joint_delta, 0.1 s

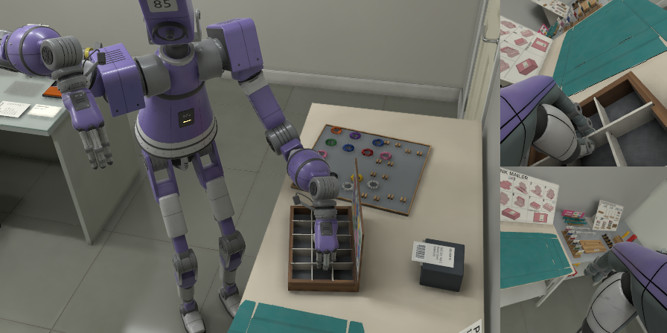R joints 17 126 28 101 116 -71 27, 431 -321 572, 0 0 -100, 100 0 0, 96, tips 15 -12 123, 21 106 124, 4 106 125, -13 107 122. L joints 41 15 -9 77 33 -59 -24, 580 185 45, 9 -4 -100, -90 43 -10, 0, tips 14 -40 124, 23 -52 126, 6 -53 125, -10 -43 56. Torso joints 490. Base. Camera 1574 -434 1397, -71 30 -64, 43 90 -6

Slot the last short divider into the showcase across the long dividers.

R499500500500500500500500 L500499499493501506497500t505469485i496516492m499514492r500500500 B500500500
